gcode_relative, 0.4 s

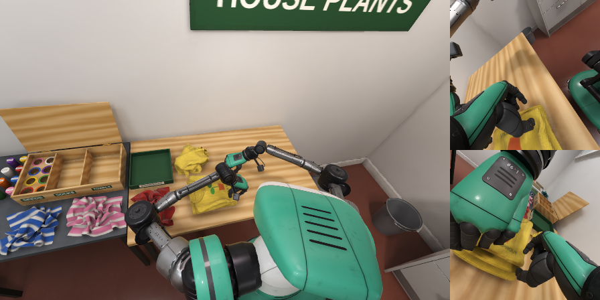R 506 -11 90, 3 15 -99, 9 98 15, 21, tips 15 22 124, 15 72 125, 7 43 74, -10 41 66, -22 39 60. L 381 -10 89, 0 15 -99, -10 98 15, 21, tips 15 -22 124, 15 -72 125, 7 -44 74, -10 -40 66, -21 -39 60. Base. Camera -31 246 971, 60 -24 -76, -26 -96 10

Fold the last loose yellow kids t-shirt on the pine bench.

T1 G91 G1 X0.2 Y-10.7 Z21.9 A-1.7 B0.4 C0.0 S20.8
T2 G91 G1 X0.2 Y-11.1 Z22.2 A-2.0 B0.0 C-0.1 S21.0
